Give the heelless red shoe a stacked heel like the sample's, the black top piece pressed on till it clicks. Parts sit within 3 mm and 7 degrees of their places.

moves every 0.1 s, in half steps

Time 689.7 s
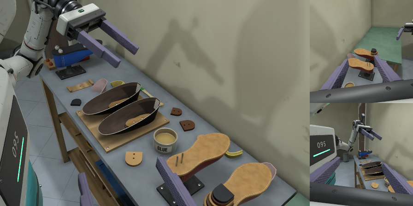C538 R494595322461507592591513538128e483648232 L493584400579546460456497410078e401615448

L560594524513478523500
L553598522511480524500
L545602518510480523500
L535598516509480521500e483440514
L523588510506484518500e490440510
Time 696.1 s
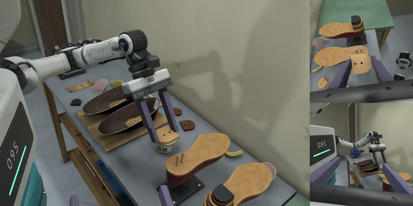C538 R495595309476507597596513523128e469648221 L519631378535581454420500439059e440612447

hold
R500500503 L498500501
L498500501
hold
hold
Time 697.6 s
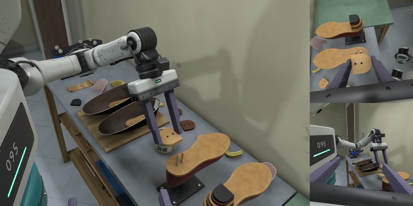C538 R495595308477507597597513522128e468648221 L520630376530586459419500441059e450611444

L516510478
L525516467
L529518462
L524514469
L517512476
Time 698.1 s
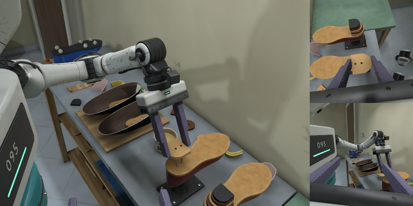C538 R495595308477507597597513522128e468648221 L525634369529587459419499441059e458615438

L509510488
L503510498
L500510500
L500510500
L500510500
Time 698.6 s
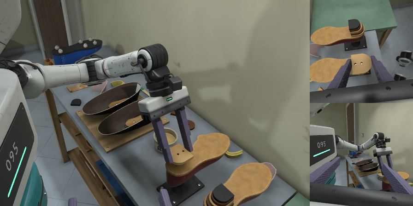C538 R495595308477507597597513522128e468648221 L527637367530586459419500441059e458616437

L500510500
L500506500
hold
hold
L500510500
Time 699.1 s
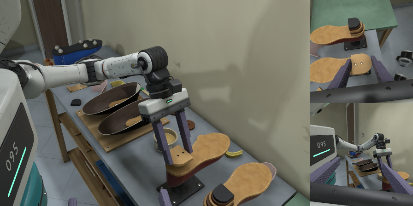C538 R495595308477507597597513522128e468648221 L527638367530586459419500441059e458617438

L500522500
L500532500
L500534500
L500528500
L500520500
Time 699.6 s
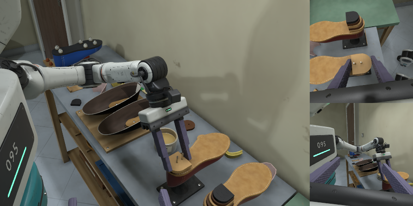C538 R495595308477507597597513522128e468648221 L527646367530586459419500441059e455619438

L500512500
hold
hold
hold
L500504500501498502513
hold
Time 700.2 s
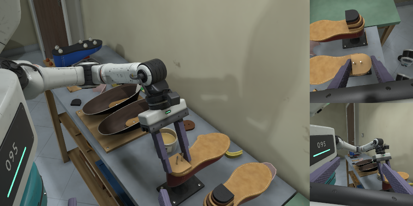C538 R495595308477507597597513522128e468648221 L527647367530586460420500440059e454620438

hold
hold
hold
hold
L497490502
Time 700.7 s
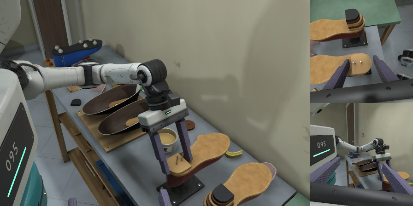C538 R495595308477507597597513522128e468648221 L527647367530587460420500440072e454620438

L493472508
L496448521499498498500
L504428538499490498500
L518432549497480500500
L532454554496470498500
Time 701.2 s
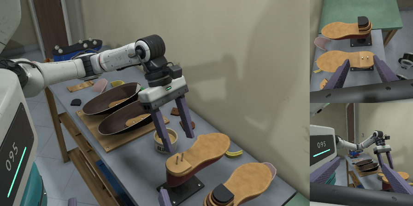C538 R495595308477507597597513522128e468648221 L528633374534586462425500434072e454613441

L538474552498466497500
L536486546498464497500
L533492543496462495500
L530498538498462494500
L527500535498462494500
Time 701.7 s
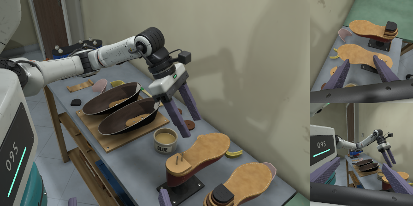C538 R495595308477507597597513522128e468648221 L538629388550583475455500411072e452611443

L524500534499462496500
L524502534499464496500
L523504533499464496500
L522506534499462496500
L520506535499462496500
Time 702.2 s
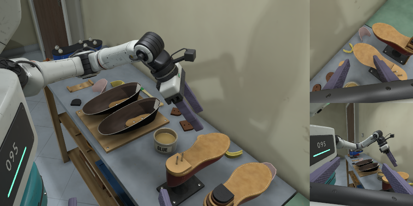C538 R495595308477507597597513522128e468648221 L544630397559581494490499401072e453612442

L520506535500462497500
L518508536500462497500
L518510536502462496500
L516512536500464497500
L516512536502464499500
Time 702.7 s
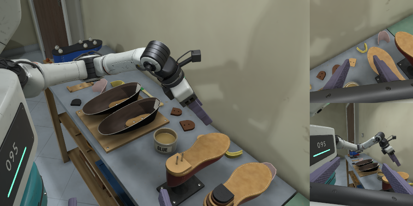C538 R495595308477507597597513522128e468648221 L549633407559579515525499403072e457614439

L513512536502462499500
L512514534502462499500
L510516535500462500500e523500484
L509518534500462500500e521484494
L507518535500464500500e519472498
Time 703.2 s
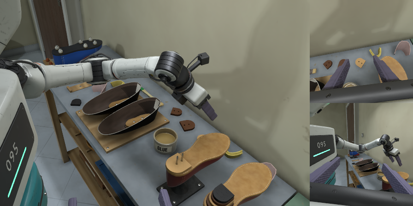C538 R495595308477507597597513522128e468648221 L552638417550579535558500419072e463614435

L504518535500464500500e520470497
L503520533500462500500e522474493
L503522530498462501500e524474492
L503522530498464501500e524470492
L499522531498464501500e523474490
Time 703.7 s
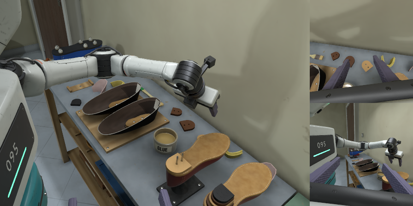C538 R495595308477507597597513522128e468648221 L553643425535580549581500442072e469606434

L498522530498462501500e523474487
L498524527498462501500e523476484
L495526527498464501500e523478484
L494526525498464501500e524484482
L494526525499462498500e522488480
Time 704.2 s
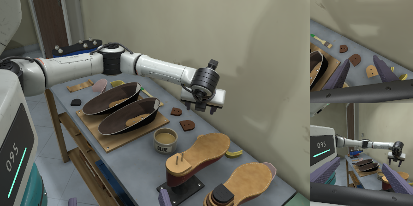C538 R495595308477507597597513522128e468649221 L552650434513581558598500478072e476600429

L493528523499464498500
L491532525498464501500
L490536526498462501500
L488542527500462500500
L485552530502466499500
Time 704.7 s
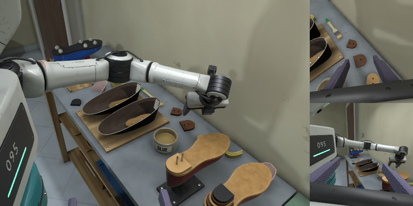C538 R495595308477507597597513522128e468648221 L549661441491581558599500514072e482602421

L485562532502468499500
L485562530500476500500
L490548520500488500500
L494530512
L499512506
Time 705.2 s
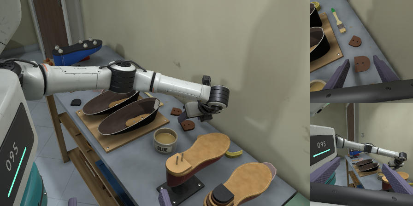C538 R495595308477507597597513522128e468648221 L546673447483581556596500529072e484607416

hold
hold
L500516503
L498532507
L498536507500502500500
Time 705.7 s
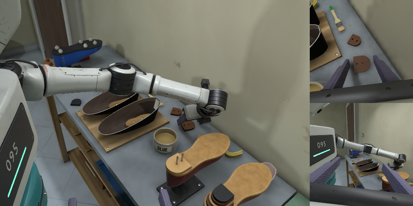C538 R495595308477507597597513522128e468648221 L546678448483581556596500529072e484609416

L500528503
L500516500
hold
hold
hold
L500500500500500500460
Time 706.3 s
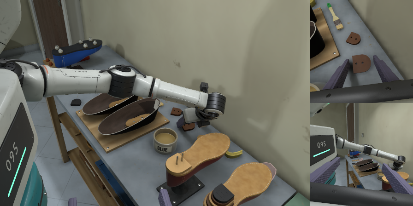C538 R495595308477507597597513522128e468648221 L546681448484581556596500528072e484610415

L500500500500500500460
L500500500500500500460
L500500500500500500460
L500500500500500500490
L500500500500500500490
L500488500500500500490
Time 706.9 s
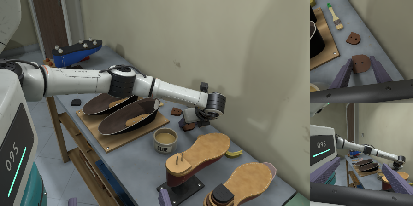C538 R495595308477507597597513522128e468648221 L546681448484581556596500528054e484610415

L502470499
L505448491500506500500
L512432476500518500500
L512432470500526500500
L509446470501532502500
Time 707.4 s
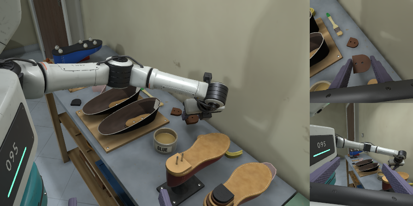C538 R495595308477507597597513522128e468648221 L548667444491581558599499516055e481605421

L507460469501536502500
L506468472500536500490
L504472476500536500490
L503476478503536500490
L502478476503536500500
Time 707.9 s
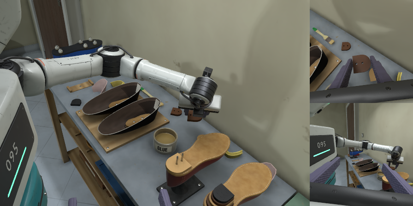C538 R495595308477507597597513522128e468648221 L549657436512580559598500481054e474602430

L500480474500536500500
L499480476500536500500
L499480476500536500500
L499482476500536500500
L497482474500536500500
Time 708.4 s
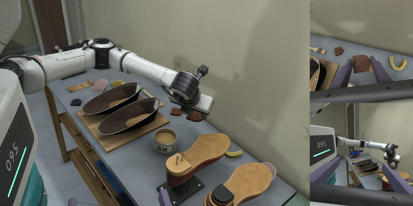C538 R495595308477507597597513522128e468648221 L549652429532579552585500448054e466599438

L495482474502536499500
L495482474502536499500
L495482474500536500500
L493482472500536500500
L492484471500536500500
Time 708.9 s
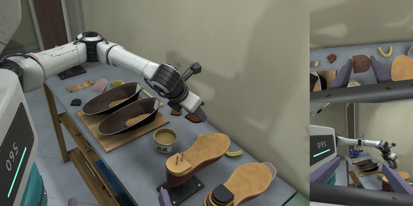C538 R495595308477507597597513522128e468648221 L548647422548579538562500422054e457597444

L492484471500536500500
L491484472498536501500
L489486470498536501500
L489486470500536500500
L488486471500536500500
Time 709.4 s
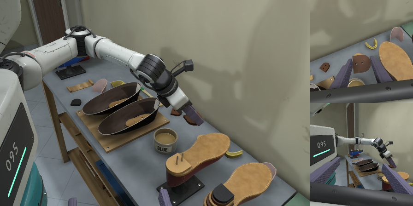C538 R495595308477507597597513522128e468648221 L545643414558579520532500405054e448594448

L485486471500536500500
L485486471498538501500
L485486471498538501500
L485486471500536500500
L484488470500536500500
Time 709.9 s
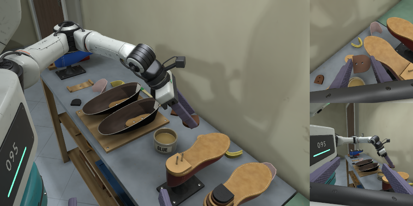C538 R495595308477507597597513522128e468648221 L541639406561579498497500400054e439592451

L484488470500536503500
L482490471500536503500
L481490472501536502500
L479490470500538500500
L479490470500538500500
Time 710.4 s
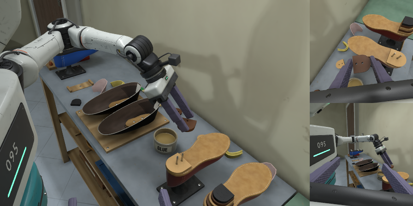C538 R495595308477507597597513522128e468648221 L535636397556580477463500407054e434591452

L478490472501536502500
L478490469501536502500
L474490464501538502500e506490501
L470488462501538502500e503492500
L465488456501536502500
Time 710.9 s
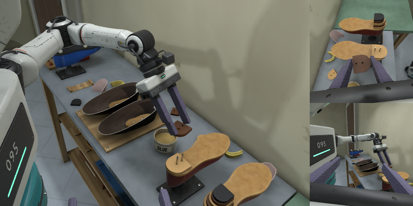C538 R495595308477507597597513522128e468648221 L529632388544580460433501426054e434589452

L458490446500532503500
L462496446500524500500
L477504457500514500500
L491508472
L499504488498502501500
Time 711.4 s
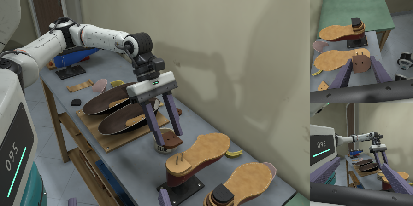C538 R495595308477507597597513522128e468648221 L521632376535581453420500440054e437590451

L499500498
hold
hold
L508504491
L515506480
